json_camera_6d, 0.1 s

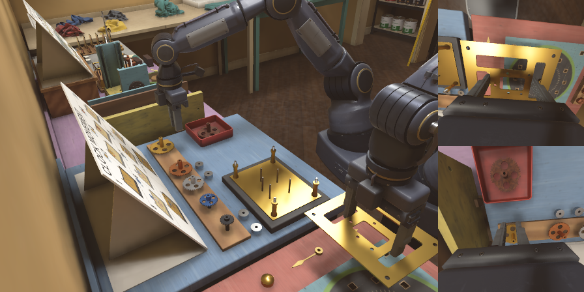R -124 -63 980, 6 83 55, 49 46 -74, 20. L 263 142 574, 5 83 55, 50 46 -74, 88. Base. Camera 553, -5 -83 -55
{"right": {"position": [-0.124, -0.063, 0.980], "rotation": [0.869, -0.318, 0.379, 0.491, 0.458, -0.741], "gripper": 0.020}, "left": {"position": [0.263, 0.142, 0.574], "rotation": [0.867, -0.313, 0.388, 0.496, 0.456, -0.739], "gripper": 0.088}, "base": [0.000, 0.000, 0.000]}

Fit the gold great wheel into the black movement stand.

{"right": {"position": [-0.161, -0.049, 0.961], "rotation": [0.869, -0.311, 0.383, 0.491, 0.459, -0.741], "gripper": 0.020}, "left": {"position": [0.263, 0.141, 0.574], "rotation": [0.867, -0.314, 0.388, 0.496, 0.456, -0.739], "gripper": 0.078}, "base": [0.000, 0.000, 0.000]}
